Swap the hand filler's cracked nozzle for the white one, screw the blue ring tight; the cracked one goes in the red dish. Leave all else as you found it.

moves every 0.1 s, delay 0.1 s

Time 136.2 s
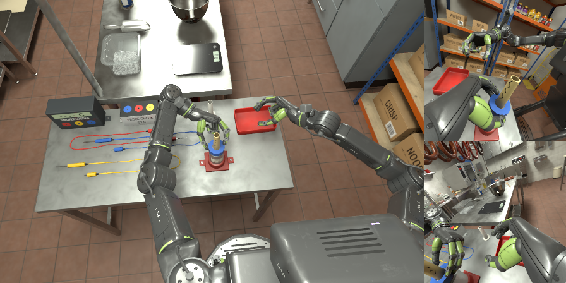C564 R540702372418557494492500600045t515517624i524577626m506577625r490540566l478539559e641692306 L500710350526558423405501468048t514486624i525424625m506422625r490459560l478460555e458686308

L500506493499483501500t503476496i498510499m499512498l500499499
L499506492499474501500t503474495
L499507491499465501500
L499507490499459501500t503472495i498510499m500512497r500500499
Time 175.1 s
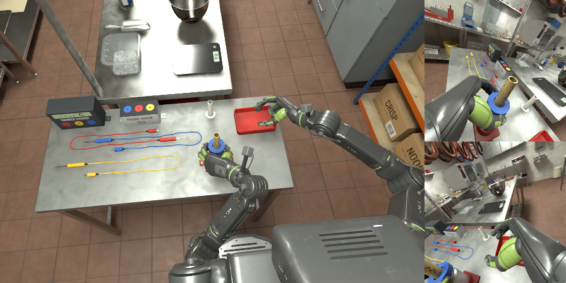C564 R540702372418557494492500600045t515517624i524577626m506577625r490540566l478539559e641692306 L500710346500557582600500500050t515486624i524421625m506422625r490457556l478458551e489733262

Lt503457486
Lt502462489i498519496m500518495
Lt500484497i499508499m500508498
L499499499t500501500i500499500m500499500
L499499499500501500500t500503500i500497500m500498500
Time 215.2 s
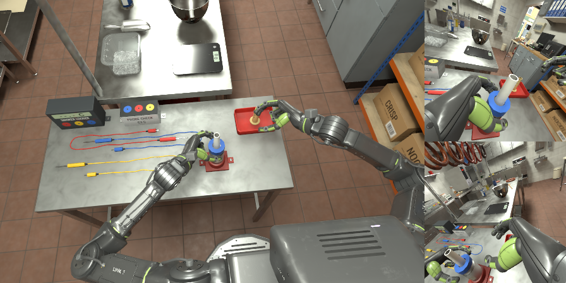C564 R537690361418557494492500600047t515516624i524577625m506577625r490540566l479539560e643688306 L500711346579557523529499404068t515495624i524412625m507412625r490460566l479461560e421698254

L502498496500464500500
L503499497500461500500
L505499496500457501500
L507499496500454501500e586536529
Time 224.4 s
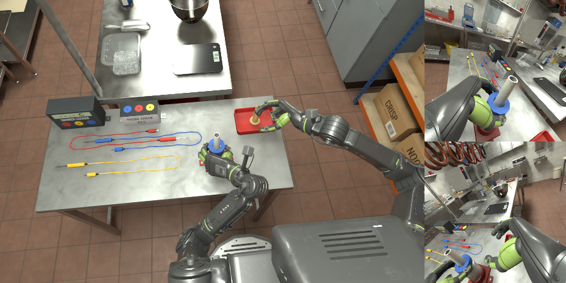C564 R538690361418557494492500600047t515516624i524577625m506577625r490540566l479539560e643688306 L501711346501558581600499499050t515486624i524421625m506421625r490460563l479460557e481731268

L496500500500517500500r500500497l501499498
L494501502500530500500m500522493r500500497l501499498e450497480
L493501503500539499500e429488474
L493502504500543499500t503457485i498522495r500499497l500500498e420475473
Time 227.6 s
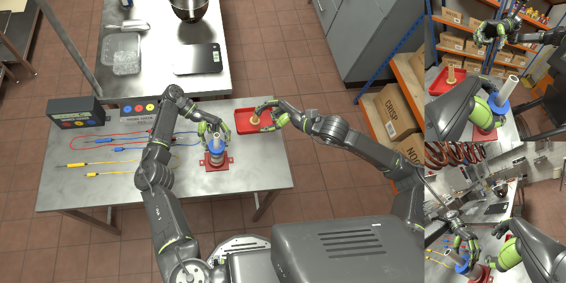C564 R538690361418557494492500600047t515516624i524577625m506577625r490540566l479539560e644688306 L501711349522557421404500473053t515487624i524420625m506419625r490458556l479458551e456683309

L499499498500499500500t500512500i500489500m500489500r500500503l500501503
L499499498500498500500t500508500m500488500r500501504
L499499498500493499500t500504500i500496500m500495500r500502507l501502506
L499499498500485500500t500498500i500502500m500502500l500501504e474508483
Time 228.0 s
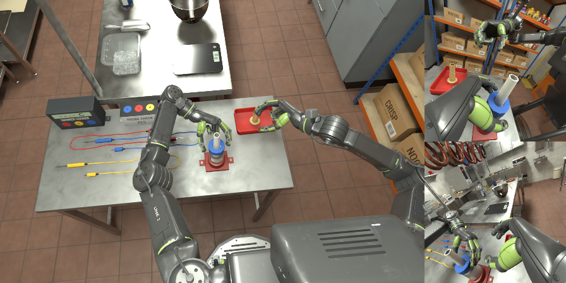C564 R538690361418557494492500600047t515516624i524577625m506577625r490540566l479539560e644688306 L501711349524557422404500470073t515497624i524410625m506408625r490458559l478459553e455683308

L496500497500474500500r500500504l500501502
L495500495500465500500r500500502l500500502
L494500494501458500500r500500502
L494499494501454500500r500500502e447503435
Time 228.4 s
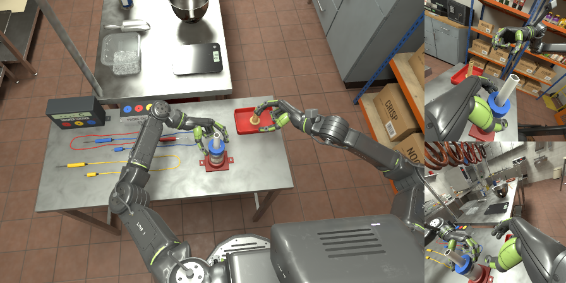C564 R538690361418557493492500600047t515516624i524577625m506577625r490540566l479539560e644688306 L500711348554557438425500434068t515495624i524412626m506412625r490459564l478461557e439689294

L496499494500456500500r500500502l500500502
L498499494500460500500
L499500495500464500500e474478462
L500498496501471499500e481474476
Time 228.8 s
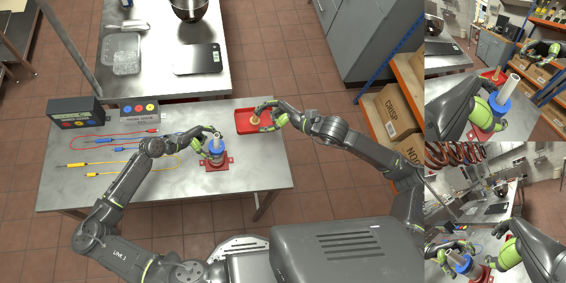C564 R537690360418557494492500600047t515516624i524577625m506577625r490540566l479539560e644688306 L499712348579558480477499403068t515495624i524412626m506412625r490459566l478461559e420687269

L501497496501479499500e489482486
L501498497500483499500e495495490
L501499497500484500500
L501499497500483500500e503518489
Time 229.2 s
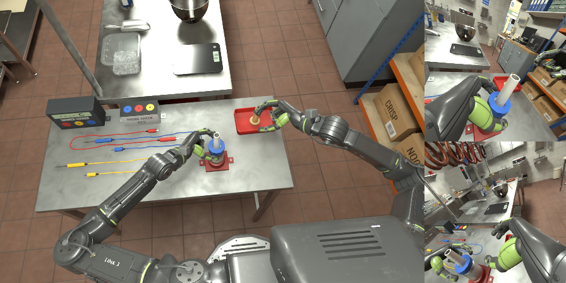C564 R537690361418557494492500600047t515516624i524577625m506577625r490540566l479539560e643688306 L500711347582557506507499400068t515495624i524412626m506412625r490459566l478461559e414679261

L502498497500480500500e509533487
L502499496500475500500e517545487
L501499496500471500500e524550492
L501499496501467500500e534553500
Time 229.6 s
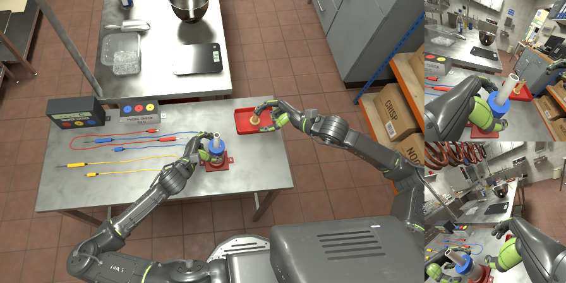C564 R537690360418557494492500600047t515516624i524577625m506577625r490540566l479539560e643688306 L500711346576557530538499407068t515495624i524412626m506412625r490459566l478461560e418691256

L503498497501464501500e546556511
L505498497500459501500
L506499496500456500500e578554530
L508499495500454500500e584541536
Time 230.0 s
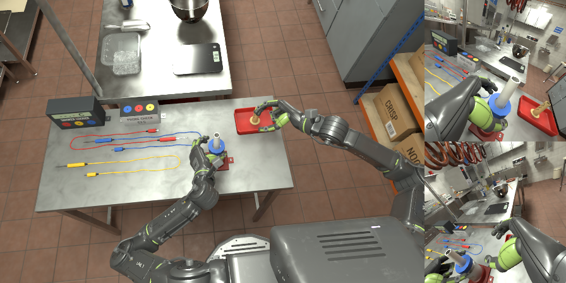C564 R537690360418557494492500600047t515516624i524577625m506577625r490540566l479539560e643688306 L499711347548557566581499441068t515495624i524412626m506412625r490459566l478461560e437715259

L509498496500456501500e586528532
L509498497500465501500e577519518
L507499498499477501500e559512506
L503499498499488500500e532506502
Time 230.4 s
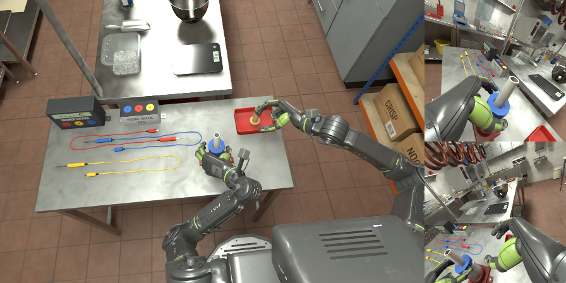C564 R538690361418557494492500600047t515516624i524577625m506577625r490540566l479539560e643688306 L500711346505557582600499494068t515495624i524412626m506412625r490459566l478461560e471728270

hold
hold
hold
hold
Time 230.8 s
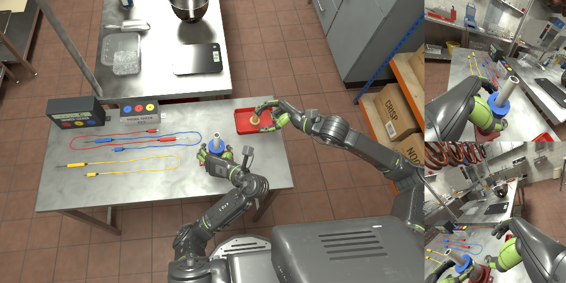C564 R538690360418557494492500600047t515516624i524577625m506577625r490540566l479539560e643688306 L500711346500558582600499501068t515495624i524412626m506412625r490459566l478461560e479730270

hold
L501500499
hold
hold
Lt500499500i500501500m500501500
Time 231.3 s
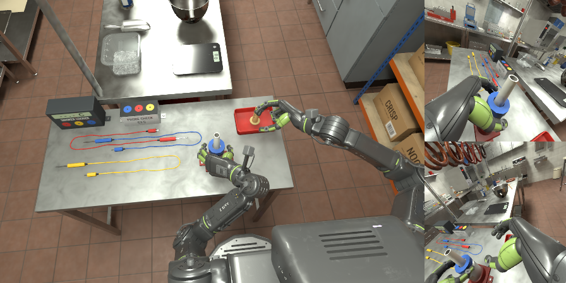C564 R538690361418557494492500600047t515516624i524577625m506577625r490540566l479539560e643688306 L501711346500558582600499501068t515495624i524412626m506412625r490459566l478461560e479730270

Lt500488500i500512500m500512500e503501498
Le506502495
L500499499500501500500t500489500i500511500m500512500e507503494
L500499499t501495499i499503499m500503499e506503494
Lt502478496i498510498m500510497r500500497l501500498e503502496
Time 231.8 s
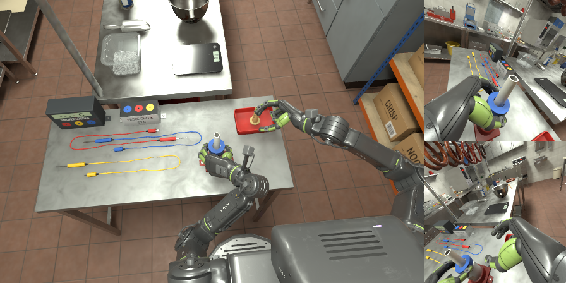C564 R538690361418557494492500600047t515516624i524577625m506577625r490540566l479539560e643688306 L501711346500558582600499501053t515488625i524420626m506420626r490459566l478461560e481731269

L500499499500501500500t503463490i498518496m499517494
Lt503458488i498522496m499520494l501500497
L499499499500502500500t503458487i498524495m499522493r500500497
L498499499501508500500l501500498
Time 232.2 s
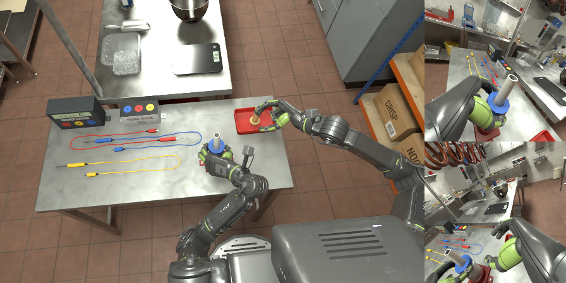C564 R538690361418557494492500600047t515516624i524577625m506577625r490540566l479539560e643688306 L501711346501558581600499499050t515486624i524420625m506420625r490459564l479461557e481731268

L497499499501515500500r500500497l500500498
L494500501500527500500r500500497l500500498
L493501503500538500500e434490476
L493501504500543500500t503457486r500500497l500499498e420478475
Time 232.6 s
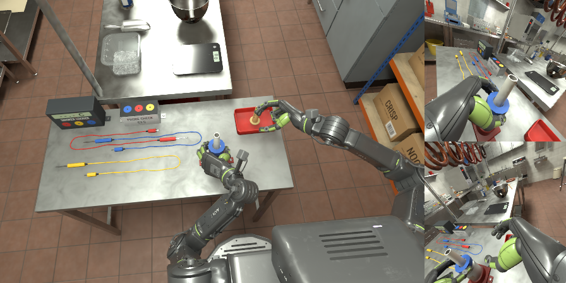C564 R538690360418557494492500600047t515516624i524577625m506577625r490540566l479539560e643688306 L501711346520558579597500476050t515486624i524421625m505421625r490460560l479460555e471731262

L493501505500544500500e416464477
L495502505499543500500e421451482
L497502505499542500500i498522495m500521494r499499498l500499498e430442491
L498501505500535499500e444439501
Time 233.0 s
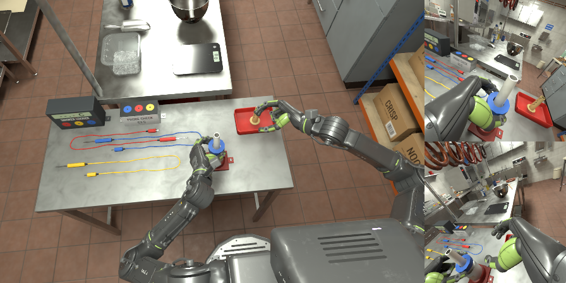C564 R537690360418557494492500600047t515516624i524577625m506577625r490540566l479539560e643688306 L500711347563558552564500423050t515486624i524422625m506421624r491460558l479460553e438717253

L499501504500529499500e457441509
L499501503500526500500r500498499l500499499e469444515
L499501503500523500500e480453517
L499501503499520500500
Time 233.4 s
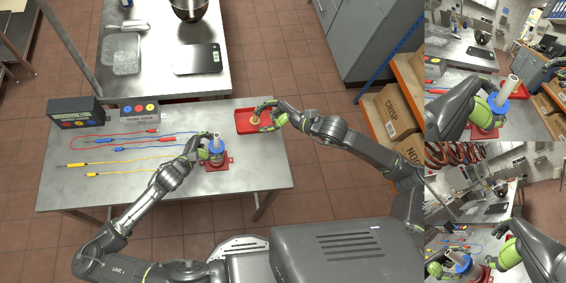C564 R537690361418557494492500600047t515516624i524577625m506577625r490540566l479539560e643689306 L500711347580557518522500403050t515486624i524422625m506421624r490458556l478459551e418692256

L499501503500519500500e497481516
L499501503500518500500
L500501503500518501500
L501502505500525501500
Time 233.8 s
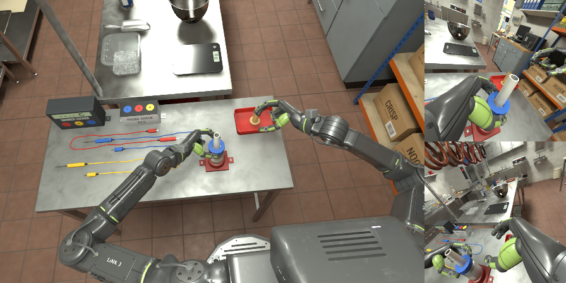C564 R538690360418557494492500600047t515516624i524577625m506577625r490540566l479539560e643689306 L500711347582556495494499400050t515486624i524422625m506421624r490457556l478458551e416683263

L502502506500535500500
L503501506500543500500t501457486m500520495
L504500506500545500500
L505500505500543500500
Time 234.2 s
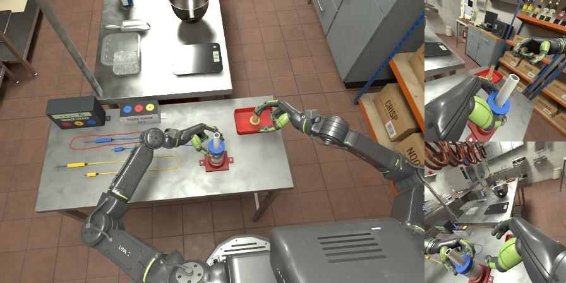C564 R537690360418557494492500600047t515516624i524577625m506577625r490540566l479539560e643689306 L500711348571557459450500414050t516486624i524422625m506422624r490457556l478458551e426690278

L506500503500542500500
L505499502500537500500
L505498501500530500500
L503498500500520501500
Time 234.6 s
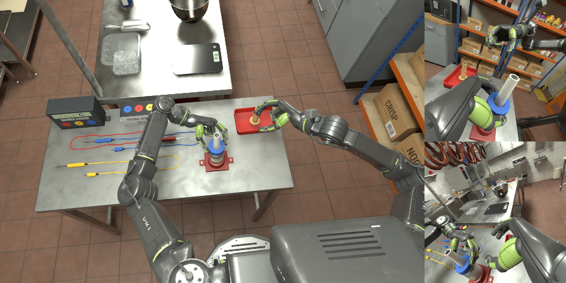C564 R537690361418557494492500600047t515516624i524577625m506577625r490540566l479539560e643688306 L501711349536556426410501456050t516487624i524422625m507422625r490457556l478458551e448686302

hold
L501498499500503500500
hold
hold
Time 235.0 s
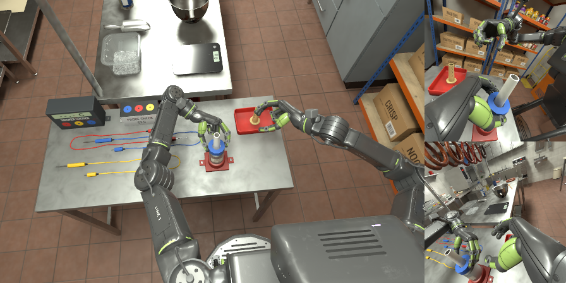C564 R538690360418557494492500600047t515516624i524577625m506577625r490540566l479539560e644688306 L501711348523557421404501473050t515487624i524422625m507422625r490457556l478458551e457683308

Lt500474495i499512498m500511497
Lt500498500i500501500m500501500
L500498499500499500500t500502500i500498500m500498500
L500498499500497500500t500504500i500496500m500496500
L498499499500491500500t500509499i500491500m500491500r500501502l500501501e484503491
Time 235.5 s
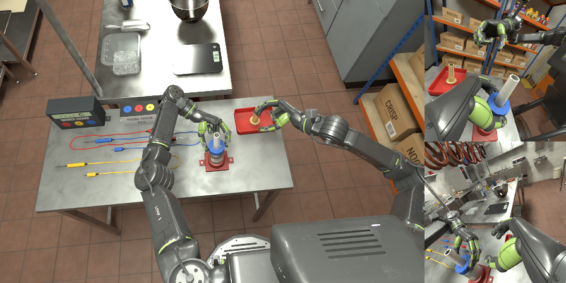C564 R538690361418557494492500600047t515516624i524577625m506577625r490540566l479539560e644688306 L501711349524557421404501472055t515490624i524420625m506420625r490457556l478458551e457683308

L497500498500484500500t500509499i499489500m500491500r500502504l500502504
L495501496500472501500t500505500i499495500m500495500l501503504
L495500495501463500500t500499500r500501506l501502505
L493499494501457500500l501500503
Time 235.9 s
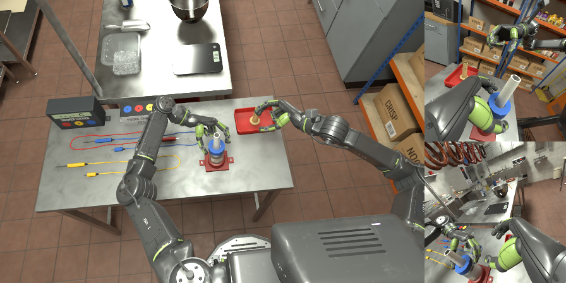C564 R538690361418557494492500600047t515516624i524577625m506577625r490540566l479539560e644689306 L501712349546557432417500444072t515498624i524411625m507412625r490459559l478461554e444687299

L494500494500454500500t500497500r500500504l500500503e449501436
L496499494500456500500l500500503
L498499494500461500500r500500502l500500502
L499500495500465500500r500500502e475477465
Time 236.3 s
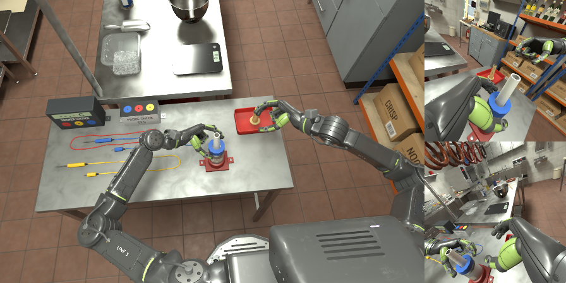C564 R537690360418557494492500600047t515516624i524577625m506577625r490540566l479539560e644688306 L500712348577557472467499406068t515495624i524412625m507412625r490459564l478461558e422688273

L500499496500473500500l501500501e483477479
L500497496501480499500
L501498497501483499500
L501499497500484500500e500509490
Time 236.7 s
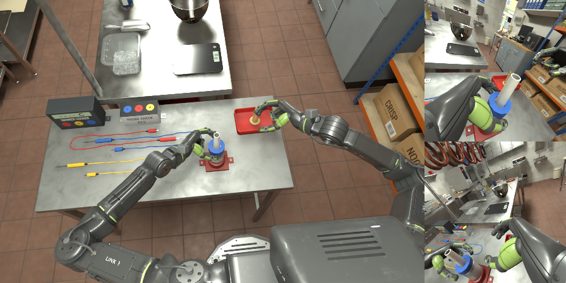C564 R537690361418557494492500600047t515516624i524577625m506577625r490540566l479539560e643689306 L499712347582557502503500400068t515495624i524412625m507412625r490459566l479461560e415680262

L501498497500483500500
L502499496500479500500e511534487
L502499496500474500500e519547488
L501499496500470500500
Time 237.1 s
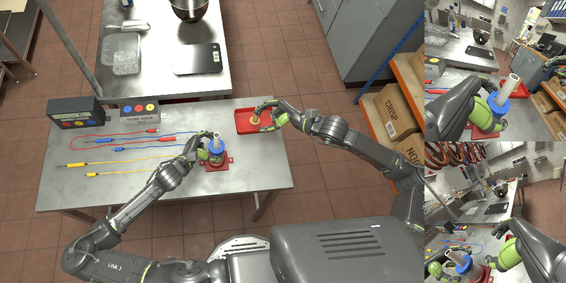C564 R537690360418557494492500600047t515516624i524577625m506577625r490540566l479539560e643688306 L500712347578557524530499405068t515495624i524412625m507412625r490459566l479461560e416687257

L502499496501466500500
L503498496501463500500
L505498496500459501500e565557523
L506499496500456501500e579550533
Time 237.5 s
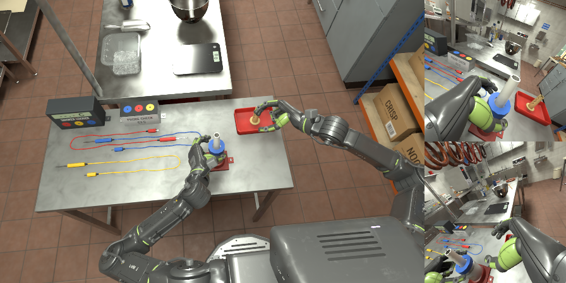C564 R537690360418557494492500600047t515516624i524577625m506577625r490540566l479539560e643688306 L499712346557557559573499431068t515495624i524412625m507412625r490459566l479461560e431710257

L508498496500454500500e586538537
L509499497500457500500e587527530
L509498497499467501500e576518516
L506499497499479501500e554510505
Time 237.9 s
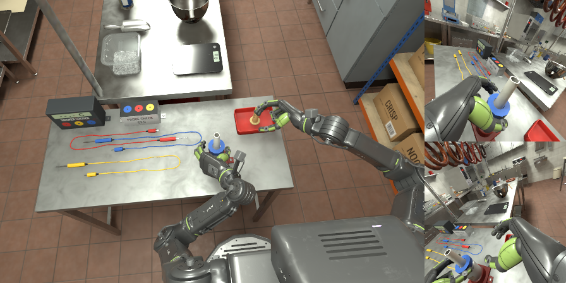C564 R538690361418557494492500600047t515516624i524577625m506577625r490540566l479539560e643688306 L500711346511557582599499487068t515495624i524412625m507412625r490459566l479461560e464727269

L502499498499490501500e527504501
L500500499500497500500
hold
hold
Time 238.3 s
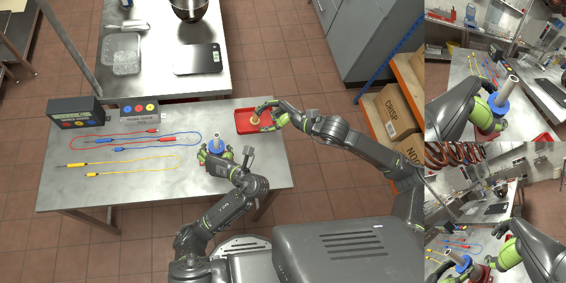C564 R538690360418557494492500600047t515516624i524577625m506577625r490540566l479539560e643688306 L500712346499558582600499501068t515495624i524412625m507412625r490459566l479461560e479730270

Lt500489500i500510500m500509500
L500499499500501500500t500487500i500512500m500512500e505502496
Lt500487500i500512500m500512500e507504493
L499499499500501500500t500501500i500501500m500505500
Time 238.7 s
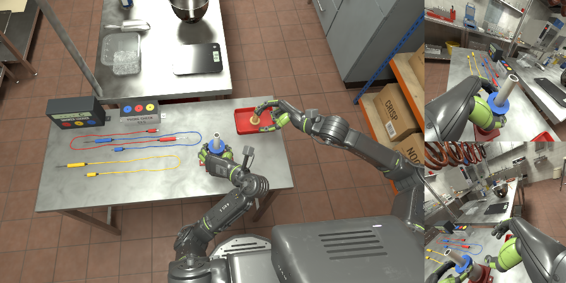C564 R538690361418557494492500600047t515516624i524577625m506577625r490540566l479539560e643688306 L501712346500558582600499501053t515487624i524420625m507419625r490459566l479461560e480730269

Lt501485498i499507499m499506498r500500499l500500499e503502497
L500499499500501500500t502468493i499514497m499513496r500500497l500500497
Lt504456487i498521496m499519494
L499499499500502500500r500500497
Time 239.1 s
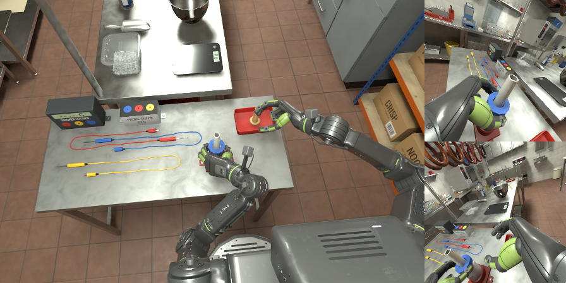C564 R538690361418557494492500600047t515516624i524577625m506577625r490540566l479539560e643688306 L501712346501558582600499499050t515486624i524421625m506420625r490459564l479461558e481731268

L498499499500508500500t504457486i498523495m500522493r500500497l501499498
L496500500500515500500l501499498
L494501501500527500500r500500497l501499498
L493501503500538500500r500500497l500500498e433489475
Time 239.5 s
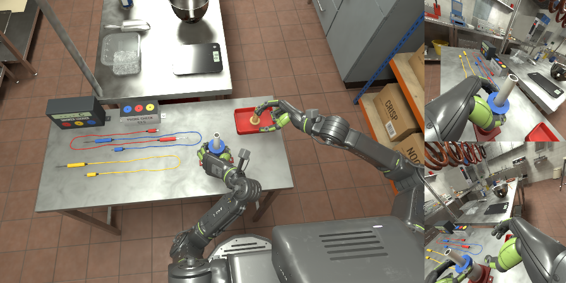C564 R538690360418557494492500600047t515516624i524577625m506577625r490540566l479539560e643688306 L501712346514558580599499483050t515485624i523421625m507421625r490459561l479460555e476731265

L493501504500543500500e418476474
L494502505500544499500m499521494r500499497l500500498e417463477
L495502506500543499500e421452482
L497502506500542500500e431442492
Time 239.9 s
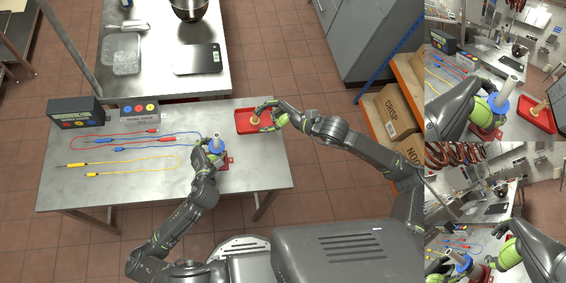C564 R537690360418557494492500600047t515516624i524577625m506577625r490540566l479539560e643688306 L500712346559557557570499429050t516486624i524422625m507421624r490459558l479460553e445722254

L498501505500536500500t502456486r499499499l500499499e444439502
L499501504499528500500e459442510
L500501503499525500500e470445515
L500502503500523500500e480453517
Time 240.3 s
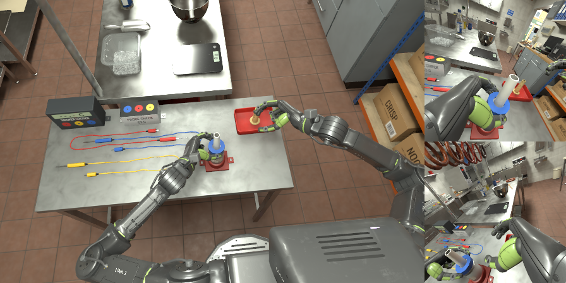C564 R537690360418557494492500600047t515516624i524577625m506577625r490540566l479539560e643689306 L500711347579557522528499404050t516486625i524422625m507421624r490458557l478459552e421698254

L499502503500520500500
L499502503500518500500e497480516
L500502503500518501500
L500501503500518501500
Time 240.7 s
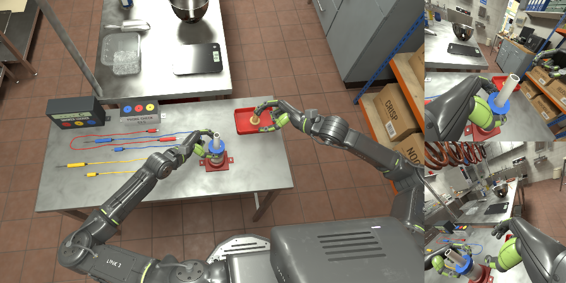C564 R538690360418557494492500600047t515516624i524577625m506577625r490540566l479539560e643688306 L500711347583556499499500400050t516486625i524422625m507421624r490458557l478459552e415683261

L500502504499523500500
L502502505499534500500
L503501505500542500500
L504501505500544500500
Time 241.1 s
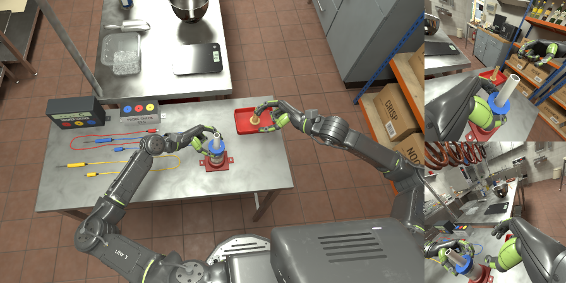C564 R538690360418557494492500600047t515516624i524577625m506577625r490540566l479539560e643688306 L500711348575557466460499409050t516486625i524422625m507421624r490458557l478459552e421688271

L505501504500544500500
L505500503500542500500
L505499502500538500500t501456486m499520495r500499499l500499499
L504499501500531501500
